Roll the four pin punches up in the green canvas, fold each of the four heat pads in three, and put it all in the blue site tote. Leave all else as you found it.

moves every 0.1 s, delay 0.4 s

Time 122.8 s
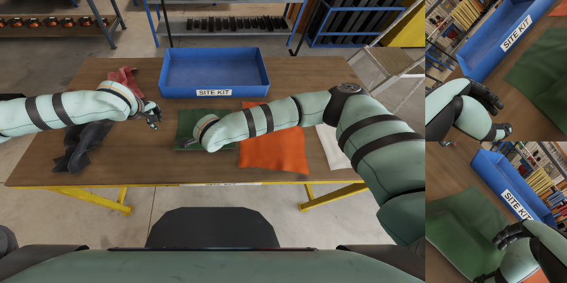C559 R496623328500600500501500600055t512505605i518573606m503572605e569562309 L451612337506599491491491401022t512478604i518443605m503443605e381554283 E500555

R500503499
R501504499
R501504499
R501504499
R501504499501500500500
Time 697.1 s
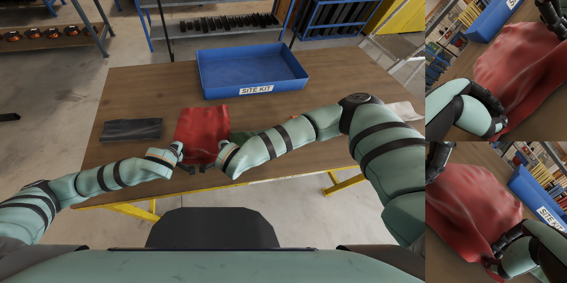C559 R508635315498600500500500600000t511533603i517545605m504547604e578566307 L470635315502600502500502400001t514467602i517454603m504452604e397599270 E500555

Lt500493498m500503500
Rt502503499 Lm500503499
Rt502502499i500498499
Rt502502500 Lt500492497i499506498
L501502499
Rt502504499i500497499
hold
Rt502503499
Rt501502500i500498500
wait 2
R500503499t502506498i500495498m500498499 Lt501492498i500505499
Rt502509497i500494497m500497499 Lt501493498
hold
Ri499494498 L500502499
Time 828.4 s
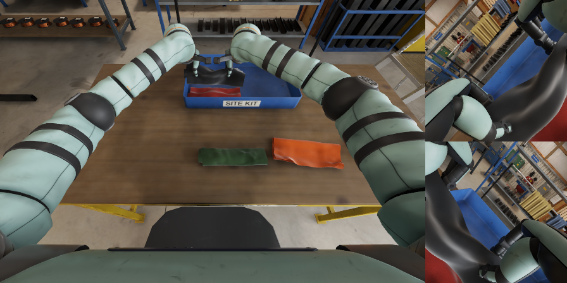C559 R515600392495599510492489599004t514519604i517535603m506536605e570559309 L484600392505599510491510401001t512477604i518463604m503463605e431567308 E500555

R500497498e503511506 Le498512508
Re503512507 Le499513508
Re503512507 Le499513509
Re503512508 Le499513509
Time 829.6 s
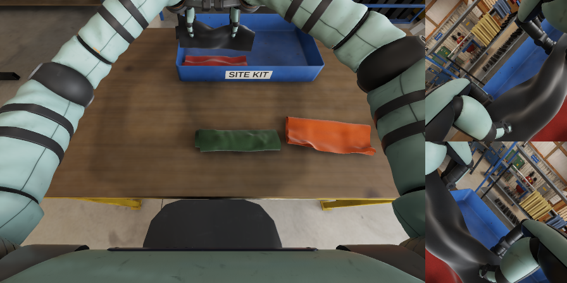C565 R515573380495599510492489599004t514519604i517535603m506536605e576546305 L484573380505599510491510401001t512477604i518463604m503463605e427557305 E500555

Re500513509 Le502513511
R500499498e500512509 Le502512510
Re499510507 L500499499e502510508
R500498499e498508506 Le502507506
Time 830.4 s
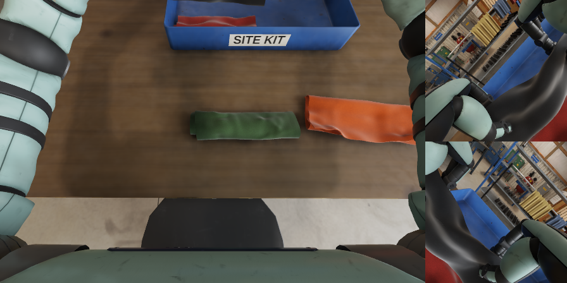C571 R515551368495599510492489599004t514519604i517535603m506536605e578534300 L484551368505599510491510401001t512477604i518463604m503463605e427546302 E500555

hold
hold
hold
hold
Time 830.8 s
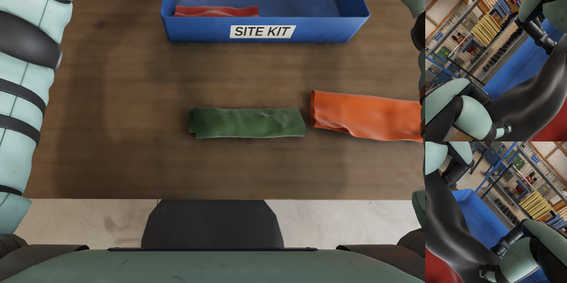C572 R515547366495599511492489599004t514519604i517535603m506536605e578531300 L484547366505599510491510401001t512477604i518463604m503463605e427544302 E500555

R501500505 L500500504
R501500511 L500500511
R500501516 L500501516501500500500
R500502520501500500500 L500502519
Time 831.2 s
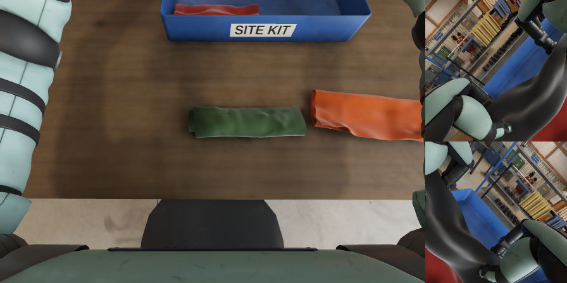C572 R515546366495599510492489599004t514519604i517535603m506536605e578531300 L484547366505599510491510401001t512477604i518463604m503463605e427543302 E500555

R501503521 L500503520
R500504519 L499504520502500500500
R500505518 L500504518
R500506518502500500500 L500505517
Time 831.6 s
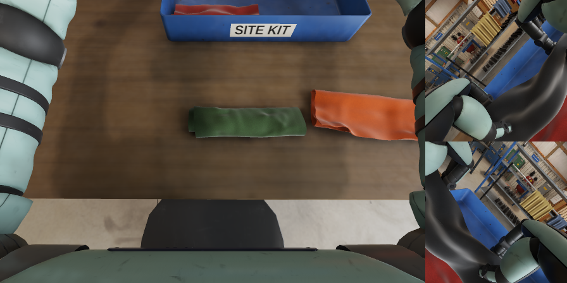C572 R515547372495599510492490599004t514519604i517535603m506536605e575532300 L484547372505599510491510401001t512477604i518463604m503463605e429543302 E500555

R500507518 L500508517502500500500
R501510517502500500500 L500510517
R501513516 L500512516502499499500
R501516514502500500500 L500515515
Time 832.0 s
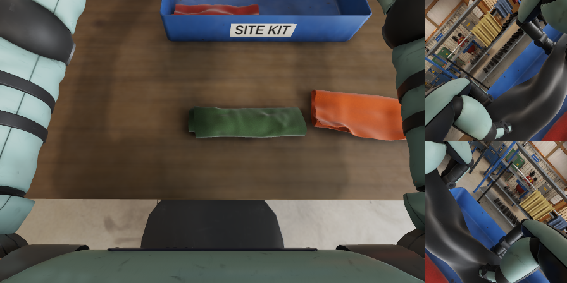C572 R515550381495599511492489599004t514519604i517535603m506536605e568532302 L484550381505599511491511401001t512477604i518463604m503463605e434541303 E500555

R501517510 L500517511501500500500
R500517507 L500518507
R500518505500500500500 L499519505
R500520503 L499520503500500500500
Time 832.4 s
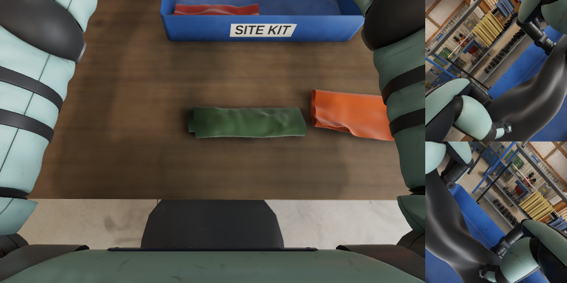C572 R515555390495599512492487599004t514519604i517535603m506536605e562534302 L484555389505599512492513401001t512477604i518463604m503463605e439540303 E500555

R500521501499500500500 L500520501499500500500
R500521500 L500520500
R501518499499500500500 L500518499499500500500
R501514498 L500515498
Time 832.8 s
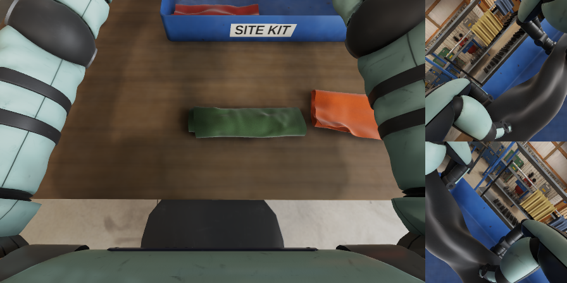C572 R516564394495599513492487599004t514519604i517535603m506536605e559537303 L484564393505599512492513401001t512477604i518463604m503463605e442542303 E500555

R500510497499500500500 L500510497
R500507497 L499507497499500500500
L499503498
R501500498 L500500498
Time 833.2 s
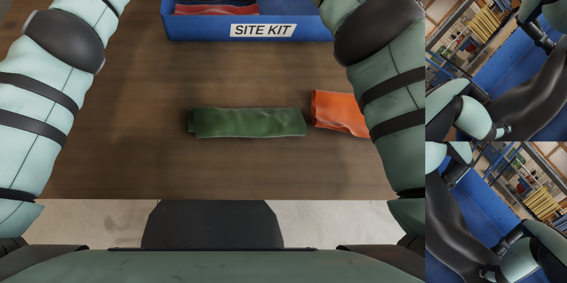C572 R516573395495599511492489599004t514519604i517535603m506536605e557541302 L485573394505599511492511401001t512477604i518463604m503463605e443546303 E500555

hold
hold
hold
hold
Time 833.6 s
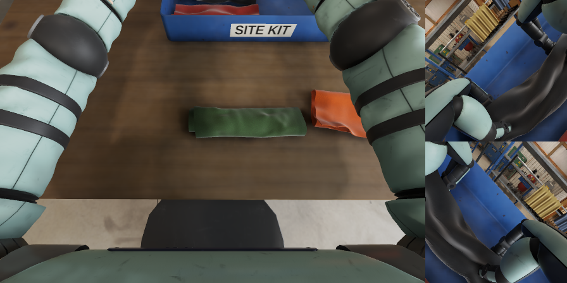C572 R516576395495599510492490599004t514519604i517535603m506536605e557543302 L485576394505599510492510401001t512477604i518463604m503463605e444547302 E500555

R501499497
L500498497
hold
L499499497
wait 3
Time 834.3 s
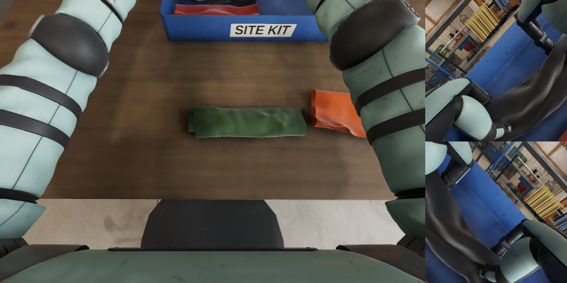C572 R516576395495599510492490599004t514519604i517535603m506536605e557543302 L485576394505599510492510401001t512477604i518463604m503463605e444547303 E500555

R501500498t500512498i500497499m498500499 L500499498t501486497i499504498m500501499
Rt499502500i502515504m498513502 L500500499t501499500i501487503m500485502
R500501498t499491501i501531504m498529502 Lt500512501i502471503m500472502
R500501499t499486501i501534502m499531501 L499500499t500517500i500467501m500472500
Rt499484500i499527499m500524499 Lt500517500m501482499
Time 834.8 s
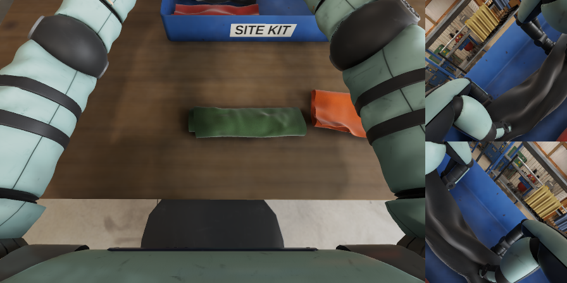C572 R516576395495599510492490599004t514519604i517535603m506536605e557543302 L485576394505599510492510401001t512477604i518463604m503463605e444548303 E500555

R500498499t499488499i499513498 L500498499m501488498
R500498500t500493499i499504499 L500498499t500504500i499496499
Rt500499500 L500498499t500501500m500496500
R500498499t500502500 L500498500
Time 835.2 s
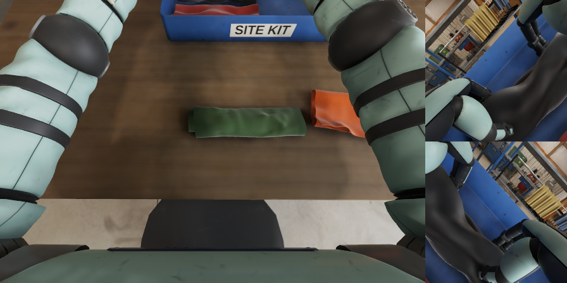C572 R516577395495599510492490599032t513514605i518559607m504559607e556543302 L485577395505599510492510401031t513484605i519441607m503440607e444547302 E500555

Rt500503500
R500497499 L500498498
L499498498
R501498498 L499498498
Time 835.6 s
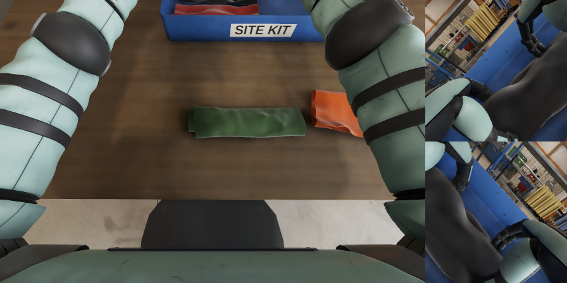C572 R516577396495599510492490599055t513504604i517572605m504571605e554542302 L485577395505599510492510401052t513494604i518428605m504429605e446546302 E500555

R501498498 L499498498
hold
hold
L500498497
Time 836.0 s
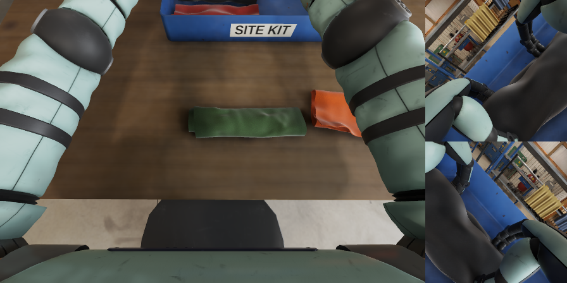C572 R516577397495599510492490599053t513506604i517572605m504572605e552542302 L485577396505599510491510401052t513493604i518428605m504429605e447545302 E500555

hold
hold
hold
hold
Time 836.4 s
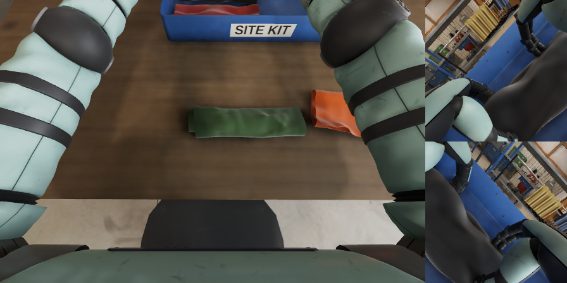C572 R516577397495599510492490599053t513506604i517572605m504572605e552541302 L485577397505599510492510401052t513493604i518428605m504429605e448545302 E500555

R500498495 L499498496
hold
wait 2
Rt500495500i500505500m500506500 Lt500505500i500495500m500495500
R501498497t500490501i500511500m500511500 L500498497t500510500i500489500m500489500
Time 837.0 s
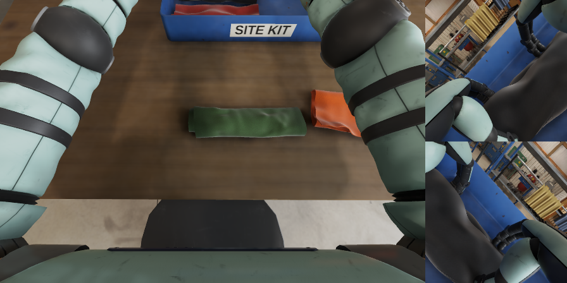C572 R516577397495599510492490599053t513506604i517572605m504572605e552541302 L485577397505599510492510401052t513493604i518428605m504429605e448545302 E500555

R501498498t500486500i500514500m500515500 L500498498t500514500i500487501m500484500
R500498498t500489499 Lt500512499
R500498498i500506499 L499497498t500507499i500496500
Li500497499
hold
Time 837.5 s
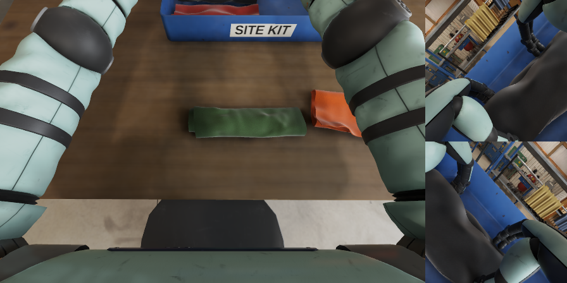C572 R516577397495599510492490599061t513502605i517576606m504576606e552541302 L485577397505599510492510401060t513497604i518424605m504424606e448545302 E500555

R501497496
L500498496i500499500
R500497496
R500497497 L499497497
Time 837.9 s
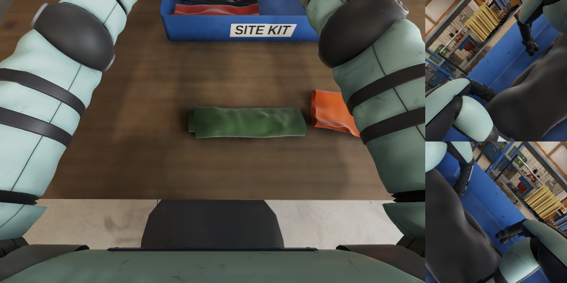C572 R516577398495599510492490599081t513492604i517587605m504587606e551541302 L485576397505599510492510401080t513508604i518414605m504412606e449544302 E500555

R501497497 L499497497
R501496496 L500496496
R501495496 L500495496
R500492495 L499492496
